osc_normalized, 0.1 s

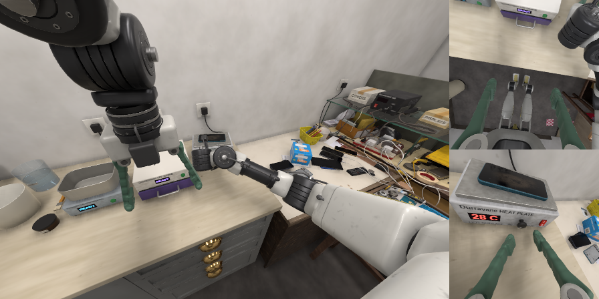R 749 -217 35, 62 -45 -64, -20 -88 42, 42. L 434 13 279, 0 0 -100, 0 -100 0, 124. Head -22 38. Camera 202 -31 548, 73 -30 -62, -37 -93 0

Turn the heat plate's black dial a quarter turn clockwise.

[-0.002, 0.004, 0.000, -0.001, 0.010, -0.004, 0.32, 0.000, 0.000, 0.000, 0.000, 0.000, 0.000, -1.00, 0.000, 0.000]
